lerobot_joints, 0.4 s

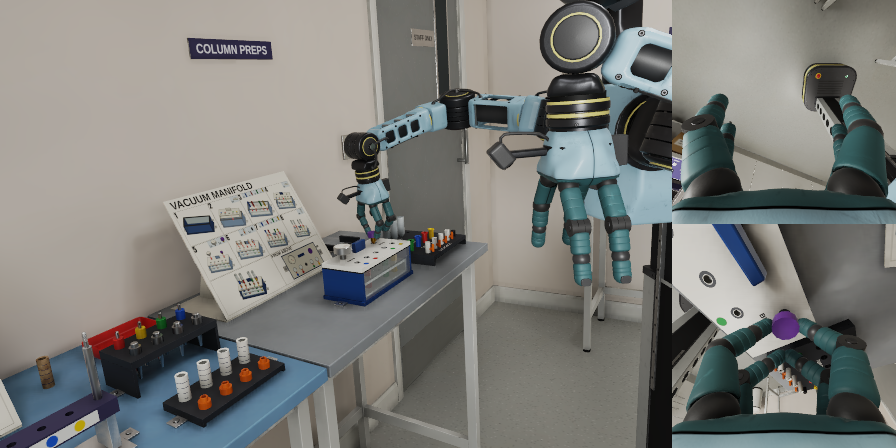R joints 104 51 -113 90 -82 87 -85, 492 -305 119, -12 -11 -99, 51 -86 3, 21, tips 19 -17 130, 19 20 131, -19 7 127, -19 -4 126. L joints 111 104 -82 127 -76 115 -65, 290 418 265, 0 0 -100, 0 -100 0, 112, tips 19 66 131, 19 -66 131, -19 -66 131, -19 66 131. Torso joints 731. Base. Camera 510 972 451, 7 -97 -23, -99 -5 -9
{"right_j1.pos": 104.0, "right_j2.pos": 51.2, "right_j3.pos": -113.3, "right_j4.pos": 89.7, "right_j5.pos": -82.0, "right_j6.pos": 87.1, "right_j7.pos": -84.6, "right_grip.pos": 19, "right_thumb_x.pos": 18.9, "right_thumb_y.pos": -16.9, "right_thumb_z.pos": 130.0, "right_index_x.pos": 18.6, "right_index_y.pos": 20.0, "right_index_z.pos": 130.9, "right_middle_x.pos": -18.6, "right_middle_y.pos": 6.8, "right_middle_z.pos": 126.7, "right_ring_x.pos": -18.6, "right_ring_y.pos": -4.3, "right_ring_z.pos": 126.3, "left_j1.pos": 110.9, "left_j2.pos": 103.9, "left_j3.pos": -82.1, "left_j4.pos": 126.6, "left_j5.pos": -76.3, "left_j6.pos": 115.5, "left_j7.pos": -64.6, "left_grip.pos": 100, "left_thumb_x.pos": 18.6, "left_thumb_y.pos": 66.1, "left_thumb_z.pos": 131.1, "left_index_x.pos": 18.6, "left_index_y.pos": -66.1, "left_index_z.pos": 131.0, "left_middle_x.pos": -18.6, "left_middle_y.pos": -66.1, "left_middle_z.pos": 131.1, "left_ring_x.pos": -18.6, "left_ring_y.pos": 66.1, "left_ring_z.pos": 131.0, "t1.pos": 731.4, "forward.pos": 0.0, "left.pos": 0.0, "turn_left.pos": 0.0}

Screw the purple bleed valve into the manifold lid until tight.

{"right_j1.pos": 104.0, "right_j2.pos": 51.1, "right_j3.pos": -114.2, "right_j4.pos": 86.0, "right_j5.pos": -73.1, "right_j6.pos": 84.2, "right_j7.pos": -35.5, "right_grip.pos": 6, "right_thumb_x.pos": 19.1, "right_thumb_y.pos": -1.5, "right_thumb_z.pos": 123.9, "right_index_x.pos": 18.6, "right_index_y.pos": -6.0, "right_index_z.pos": 119.9, "right_middle_x.pos": -18.6, "right_middle_y.pos": -5.4, "right_middle_z.pos": 120.3, "right_ring_x.pos": -18.6, "right_ring_y.pos": 6.7, "right_ring_z.pos": 120.0, "left_j1.pos": 110.9, "left_j2.pos": 103.8, "left_j3.pos": -82.1, "left_j4.pos": 126.5, "left_j5.pos": -76.3, "left_j6.pos": 115.5, "left_j7.pos": -64.5, "left_grip.pos": 100, "left_thumb_x.pos": 18.6, "left_thumb_y.pos": 66.1, "left_thumb_z.pos": 131.0, "left_index_x.pos": 18.6, "left_index_y.pos": -66.1, "left_index_z.pos": 131.0, "left_middle_x.pos": -18.6, "left_middle_y.pos": -66.1, "left_middle_z.pos": 131.0, "left_ring_x.pos": -18.6, "left_ring_y.pos": 66.1, "left_ring_z.pos": 131.0, "t1.pos": 731.0, "forward.pos": 0.2, "left.pos": -0.2, "turn_left.pos": 0.0}
